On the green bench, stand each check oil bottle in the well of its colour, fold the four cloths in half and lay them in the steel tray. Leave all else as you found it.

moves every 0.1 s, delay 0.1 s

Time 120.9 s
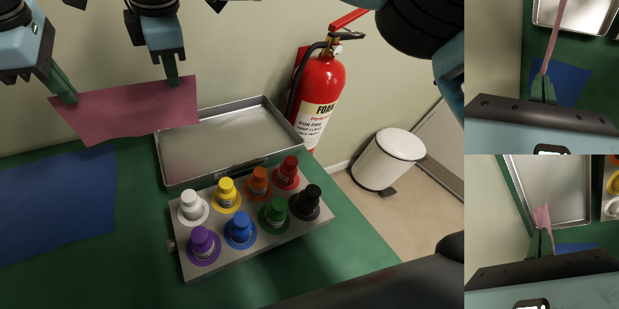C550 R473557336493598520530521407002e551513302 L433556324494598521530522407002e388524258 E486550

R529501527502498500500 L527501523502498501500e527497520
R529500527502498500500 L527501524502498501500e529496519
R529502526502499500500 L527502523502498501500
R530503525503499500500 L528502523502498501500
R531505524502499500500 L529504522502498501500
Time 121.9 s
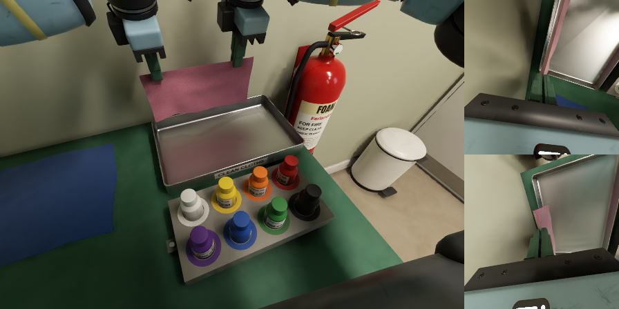C550 R503561361490597524535526410002e571518304 L464560346491597524534526410002e421524274 E486550

R510503506 L506503505500499500500
R506502504 L502502503
hold
L498500500
hold
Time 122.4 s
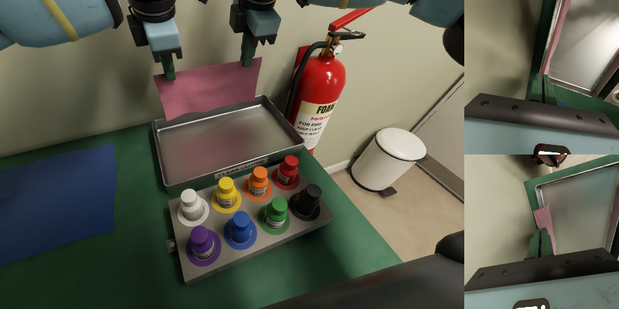C550 R506562363490597524535526410002e573519304 L467561348492597524535525410002e424524275 E486550

hold
hold
hold
hold
R501507500 L498506499
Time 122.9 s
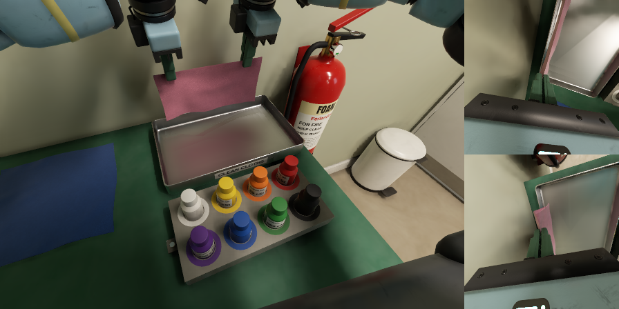C550 R506562363490597524535526410002e573519304 L467561348492597524535526410002e424524275 E486550

R501513500 L498513499
R502519500 L498520499500500501500
R502521498 L499522498e494509501
R503521495500500499500 L500521495e493506500
R504518493 L501519492499500500500
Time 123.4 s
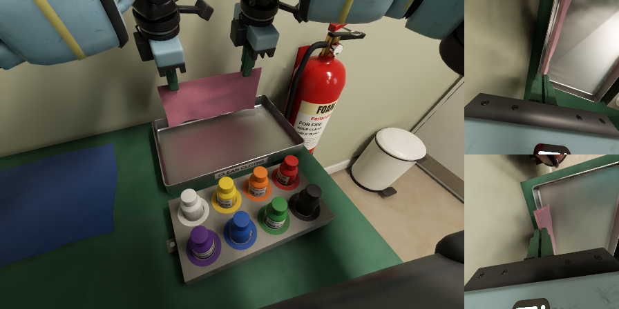C550 R506571362491597524535526410002e575523305 L468570347491597525535526410002e422528276 E486550

R505516490499500499500 L502517489
R505515488 L502515487498499500500
R506513488 L503514487498499500500
R506513487499501499500 L503514487498500500500
R506513487498501499500 L503514487
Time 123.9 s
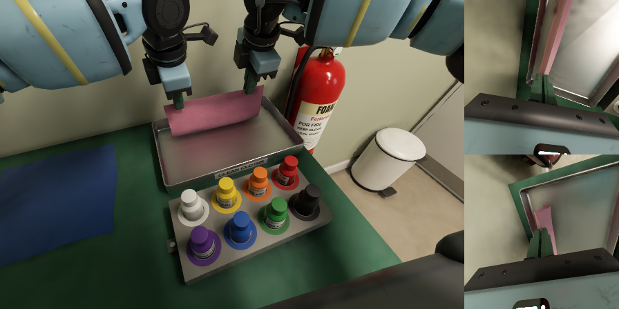C550 R509579356491597522535524410002e581526305 L470578341492597522535524409002e418532276 E486550

R505513487 L502513486498500500500
R505513488499500499500 L502514486
R505513487498500499500 L503514487498500500500
R506514487 L503514487498500500500
R506513488 L503513487498500500500
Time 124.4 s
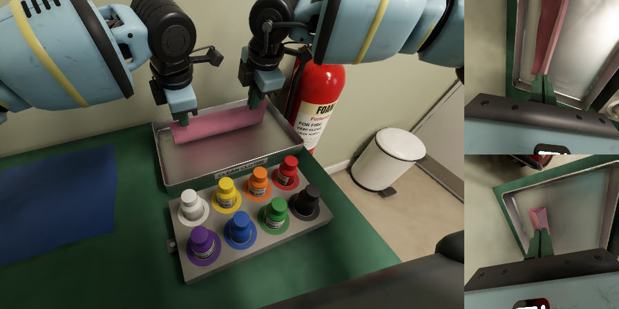C550 R511585350492598520536521409002e586529304 L472584335493598520535522409002e415536275 E486550

R505512489499500499500 L503513488498499500500
R504512489498500499500 L502513488498499500500e496504499
R505513489498501499500 L502513488498500499500e497503500
R505513489498501499500 L502512488498500499500
R504512489498500499500 L502512488497500500500
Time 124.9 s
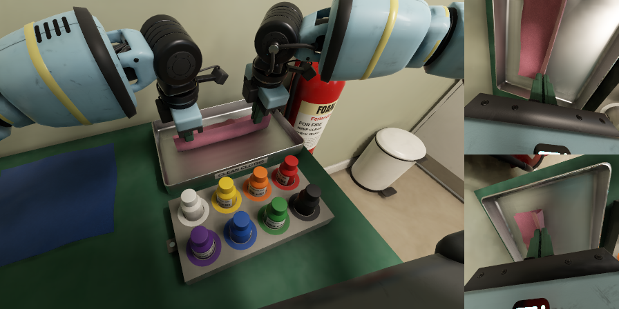C550 R514591344493598517535519408002e589531303 L475590329494598518536519408002e414538275 E486550

R504512489498500499500 L502513489
R505512490498500499500 L503513489498500500500
R505512490e503502499 L503512489498500499500
R504511490499501499500e503500499 L502511490
R503508492499501499500 L501509491498500500500
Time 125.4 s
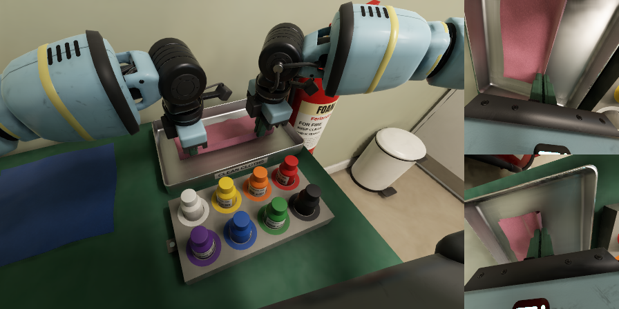C550 R516598338494599514536515408002e591533303 L477597323495599515536515408002e413542275 E486550

R502505495499500499500 L500506494
R501503497 L500504497
R501502499 L499502498
hold
hold
